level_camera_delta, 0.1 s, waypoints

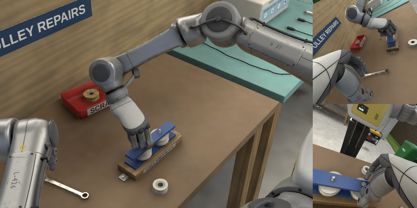R -35 784 821, 14 99 2, 53 -6 -85, 12, tips 16 31 122, 18 71 124, 7 47 80, -11 44 71. L -252 683 609, 0 100 0, -8 0 -100, 43, tips 14 -21 134, 26 -80 135, 7 -81 135, -11 -43 71. Base. Camera 861, 0 61 79, 100 -1 0

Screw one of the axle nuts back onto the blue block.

R500499499501421500500t500500500i500500500m500500500r500500499 L500500500500500500499t500500500i500500500m500500500r500500500 B500500500
